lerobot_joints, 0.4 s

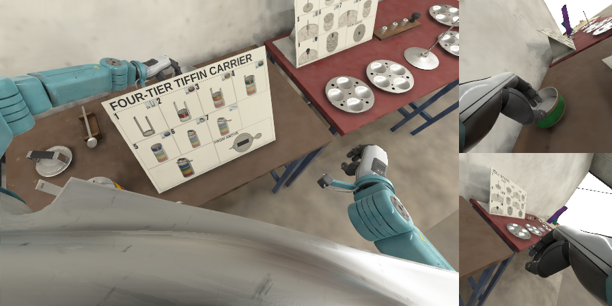R joints -6 40 -34 135 -29 -77 83, 386 -240 132, 41 3 -91, 82 -45 35, 13, tips 15 33 124, 21 61 125, 5 60 125. L joints 55 49 -80 60 -21 12 100, 606 334 72, 31 -25 -92, -88 29 -38, 19, tips 15 -30 125, 21 -63 126, 4 -63 125. Torso joints 384. Base. Camera 104 14 619, 43 10 -90, 23 -97 0
{"right_j1.pos": -5.6, "right_j2.pos": 39.6, "right_j3.pos": -34.2, "right_j4.pos": 135.4, "right_j5.pos": -28.6, "right_j6.pos": -77.0, "right_j7.pos": 82.5, "right_grip.pos": 13, "right_thumb_x.pos": 15.0, "right_thumb_y.pos": 32.6, "right_thumb_z.pos": 124.3, "right_index_x.pos": 21.2, "right_index_y.pos": 60.7, "right_index_z.pos": 125.2, "right_middle_x.pos": 4.5, "right_middle_y.pos": 60.3, "right_middle_z.pos": 125.0, "left_j1.pos": 55.5, "left_j2.pos": 49.3, "left_j3.pos": -80.1, "left_j4.pos": 60.3, "left_j5.pos": -20.8, "left_j6.pos": 12.0, "left_j7.pos": 100.3, "left_grip.pos": 19, "left_thumb_x.pos": 14.9, "left_thumb_y.pos": -29.8, "left_thumb_z.pos": 124.7, "left_index_x.pos": 21.1, "left_index_y.pos": -63.2, "left_index_z.pos": 125.6, "left_middle_x.pos": 4.1, "left_middle_y.pos": -63.4, "left_middle_z.pos": 125.5, "t1.pos": 384.0, "forward.pos": 0.0, "left.pos": 0.0, "turn_left.pos": 0.0}

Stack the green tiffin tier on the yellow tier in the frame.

{"right_j1.pos": -5.6, "right_j2.pos": 39.6, "right_j3.pos": -34.2, "right_j4.pos": 135.4, "right_j5.pos": -28.6, "right_j6.pos": -77.0, "right_j7.pos": 82.5, "right_grip.pos": 13, "right_thumb_x.pos": 14.9, "right_thumb_y.pos": 32.7, "right_thumb_z.pos": 124.3, "right_index_x.pos": 21.2, "right_index_y.pos": 60.8, "right_index_z.pos": 125.2, "right_middle_x.pos": 4.5, "right_middle_y.pos": 59.7, "right_middle_z.pos": 124.9, "left_j1.pos": 50.5, "left_j2.pos": 43.7, "left_j3.pos": -73.4, "left_j4.pos": 51.0, "left_j5.pos": -20.2, "left_j6.pos": 16.1, "left_j7.pos": 93.7, "left_grip.pos": 19, "left_thumb_x.pos": 14.8, "left_thumb_y.pos": -29.9, "left_thumb_z.pos": 124.7, "left_index_x.pos": 21.1, "left_index_y.pos": -63.4, "left_index_z.pos": 125.7, "left_middle_x.pos": 4.2, "left_middle_y.pos": -63.5, "left_middle_z.pos": 124.8, "t1.pos": 384.0, "forward.pos": -0.1, "left.pos": 0.0, "turn_left.pos": 0.0}
